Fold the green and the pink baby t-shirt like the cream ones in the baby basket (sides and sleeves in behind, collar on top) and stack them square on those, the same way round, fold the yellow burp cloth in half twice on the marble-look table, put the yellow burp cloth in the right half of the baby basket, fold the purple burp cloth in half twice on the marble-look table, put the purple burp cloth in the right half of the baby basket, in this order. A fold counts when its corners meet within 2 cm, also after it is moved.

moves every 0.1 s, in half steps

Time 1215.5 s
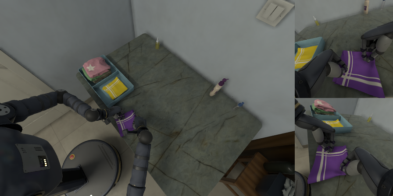C563 R475715305461592501503500600000t515541624i517551625m506545565r490542558l478542552e480677202 L456715316534592480447501415000t515457624i516447626m506456565r489457558l478459553e358689345

R488500495500482500500 L477508481499482502500
R488500495500484500500 L478508479500482503500
R487500497500484500500 L478510479500484503500
R485500496500482500500 L478510479499484502500
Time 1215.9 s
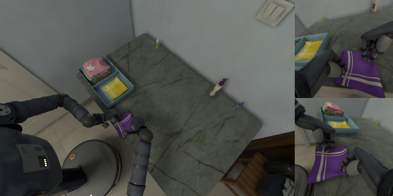C563 R472714303461592496490500599000t515541624i517551625m506545565r490542558l478542552e480677204 L452715313536592484458501409000t515457624i516447626m506456565r489457558l478459553e358693340

R485500496500482500500 L478510479499482502500
R485500496500484500500 L478510479500484503500
R487502497500486500500 L481510482500486503500
R488500498499488502500 L484510484500488503500
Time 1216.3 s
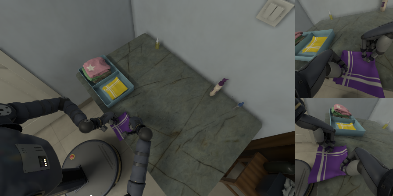C563 R469714302462592491478500598000t515541624i517551625m506545565r490542558l478542552e480677206 L448715309538592488469501405000t515457624i516447626m506456565r489457558l478459553e359697336

R493500499500492500500 L488510487500490503500
R496500499500496500500 L489510491
R497500497500498500500 L494510495499498502500
hold
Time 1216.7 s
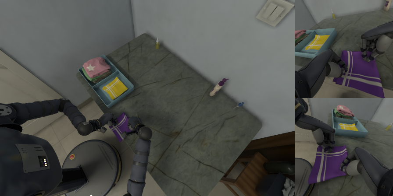C563 R468714302463592490475500597000t515541624i517551625m506545565r490542558l478542552e480677207 L446715308539592489473500404000t515457624i516447626m506456565r489457558l478459553e359698333

hold
hold
R502494501 L498504499
R502484501 L497496500
R502476501 L497486503
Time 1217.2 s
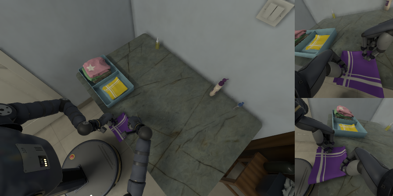C563 R468712302462592490475500597000t515541624i517551625m506545565r490542558l478542552e480676207 L446714308538592489473500404000t514457624i516447626m506456565r489457558l478459553e360698333

R501472498 L497478503502500501500
R501472493501508498500 L495478503504502501500m500499499
R503478490504514495500 L495482503506506502500
R502490494504510498500t501504499i501495499 L497490503506504502500
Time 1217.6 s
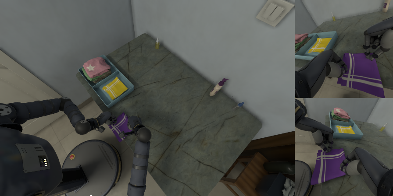C563 R469707301464593494481499598000t515541624i517551625m506545565r490542558l478542552e482675204 L445710308536593491470503405000t514457624i516447626m506455564r489457558l478459553e361697334

R501498498503504500500m500499501r500500501l501499501
Rm500499502r500499502
Ri501496498m500499502l501499502
Rm500500502 Lt501496499i501506498m500501501
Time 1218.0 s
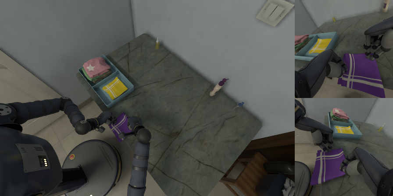C563 R469707301464593495482498598000t515540625i517551625m506544567r490541559l479540554e481675202 L445710309536593492470503405000t514457624i516447626m506455564r489457558l478459553e362697335

Rt500504498r500500501e488518508 Lt501497499i501505498m500501502r500501501l501501501
R499500502i500496499e474538515 Lm500501503r500501502
Re465546520 Li501505499l501501502
Re462546523
